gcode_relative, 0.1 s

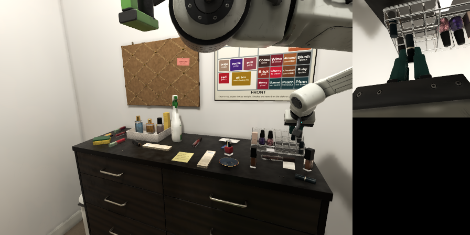R 907 -224 116, 70 -1 -71, 0 100 0, 16. Base. Camera 16 -87 361, 88 43 -22, 43 -90 -5

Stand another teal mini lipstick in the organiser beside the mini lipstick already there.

G91 G1 X-0.6 Y-0.1 Z-1.0 A0.0 B0.0 C0.0 S9.1
